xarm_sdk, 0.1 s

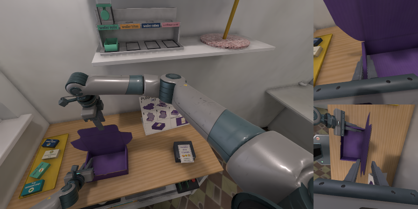R 606 128 312, 10 -1 -99, 99 -11 11, 40. L 583 280 27, 83 -8 -56, -11 -99 -2, 9. Base. Camera 135 -22 819, 70 -22 -67, -30 -96 0
right.set_servo_cartesian([605.7, 128.2, 312.2, 173.9, 0.2, 83.7])
right.set_gripper_position(267)
left.set_servo_cartesian([583.1, 279.6, 27.2, -178.3, -56.0, -7.7])
left.set_gripper_position(60)
base.move(0.0, 0.0, 0.0)

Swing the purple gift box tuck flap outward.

right.set_servo_cartesian([602.6, 128.6, 284.1, 174.0, 0.2, 83.7])
left.set_servo_cartesian([582.1, 279.9, 24.7, -177.2, -57.1, -8.7])
left.set_gripper_position(0)
base.move(0.1, 0.0, 0.0)
